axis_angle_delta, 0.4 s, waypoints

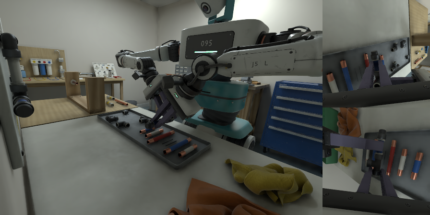R 295 -31 83, 0 64 -76, 0 -76 -64, 25. L 374 -23 87, 1 -64 -77, 0 -77 64, 14. Base. Camera 715 339 282, -68 -68 -27, -72 69 5

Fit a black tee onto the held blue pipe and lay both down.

right position: 1.0 -0.1 0.1; rotation: 0.06 -0.79 -0.62 1.6; gripper: 0.0
left position: -1.3 -0.2 -0.2; rotation: 0.10 0.70 -0.71 2.1; gripper: 0.0
